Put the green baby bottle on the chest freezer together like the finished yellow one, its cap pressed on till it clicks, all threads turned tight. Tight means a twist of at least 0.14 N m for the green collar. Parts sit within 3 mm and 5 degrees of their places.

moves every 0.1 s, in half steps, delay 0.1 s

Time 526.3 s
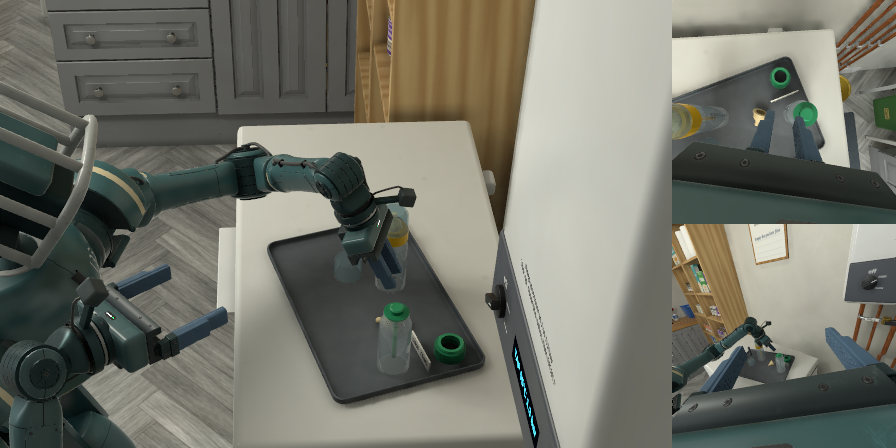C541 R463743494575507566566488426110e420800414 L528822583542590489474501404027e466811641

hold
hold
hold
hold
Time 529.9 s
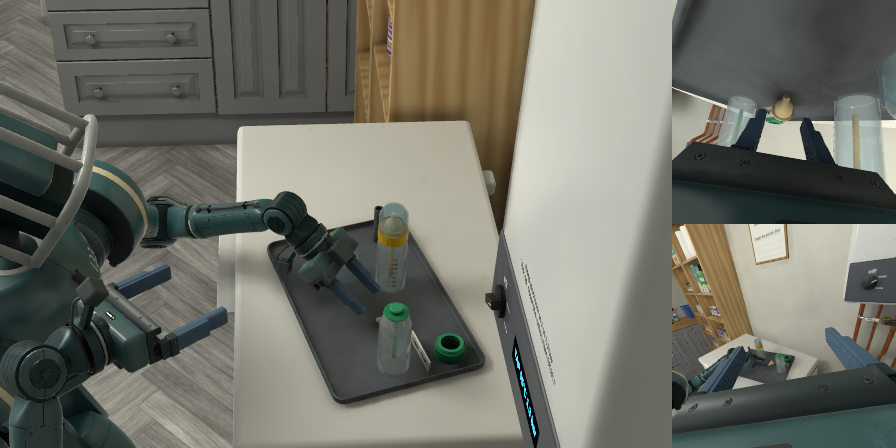C541 R463743494575507566566488426110e420800414 L520853601569564466545499589048e418847646

L500500500
hold
L502502498
L515514491
L530526483
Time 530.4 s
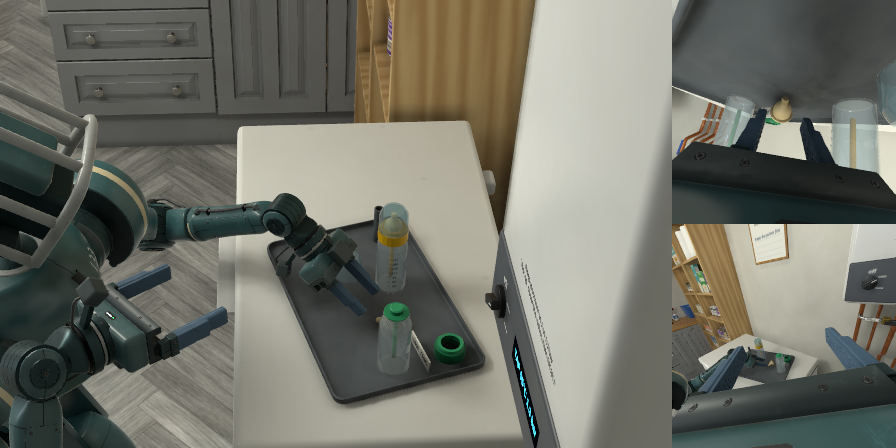C541 R463743494575507566566488426110e420800414 L520853601569564467543500590048e418848646

L536532481
L534530483500498498500
L527524489
L519516492
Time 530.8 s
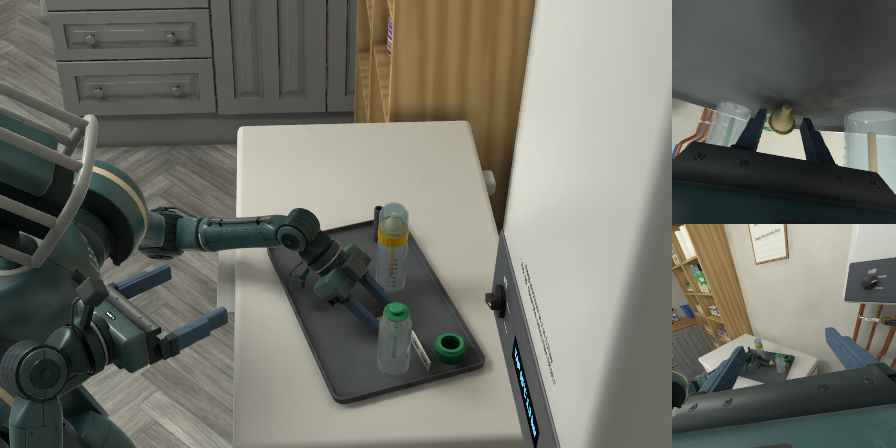C541 R463743494575507566566488426110e420800414 L527860598569564468542500591048e423850642

L509508495
L502502498
hold
L500502500500500500479
hold
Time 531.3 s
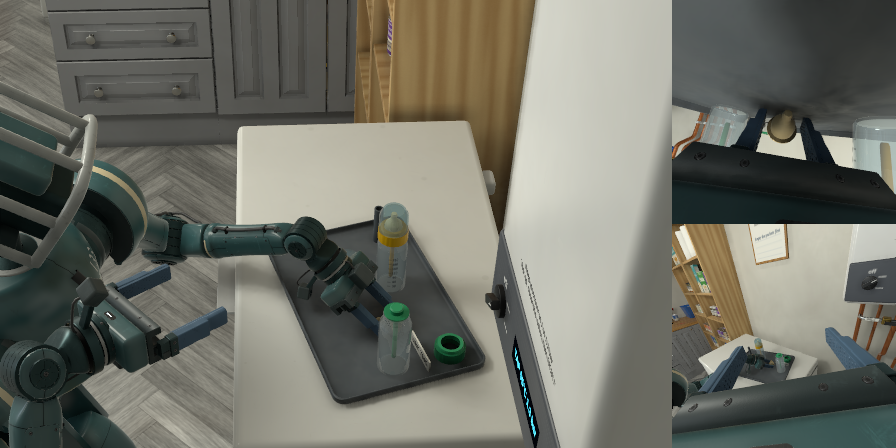C541 R463743494575507566566488426110e420800414 L529862597570564468542500591048e425851640

hold
hold
hold
hold
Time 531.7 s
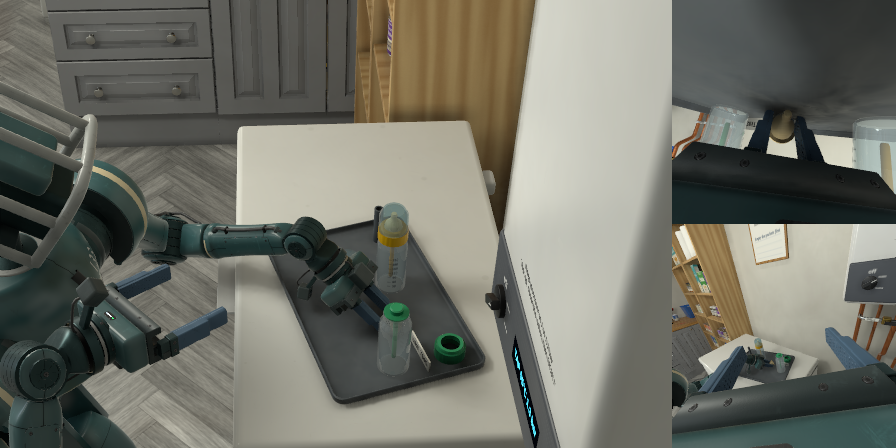C541 R463743494575507566566488426110e420800414 L529862597570564468542500591030e425851640

hold
L500502500500500502497
L500502500500500502496
L500502500500500500490
